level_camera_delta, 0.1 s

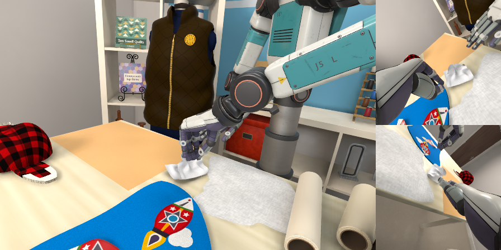R 149 301 714, -13 99 9, -85 -6 -53, 26, tips 55 104 75, 27 140 92, 4 151 96, -18 141 93, -39 120 81. L 38 242 495, -7 99 8, 78 10 -62, 0, tips 15 -44 122, 22 -54 121, 4 -50 123, -12 -52 120, -28 -54 107. Camera 1122, 2 32 95, 100 -6 0

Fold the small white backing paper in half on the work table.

R500501491500501500499t500500500i500500500m500500500r500501499 L497503504497501500500t500497499i500503499m500501500r500500500l500500500
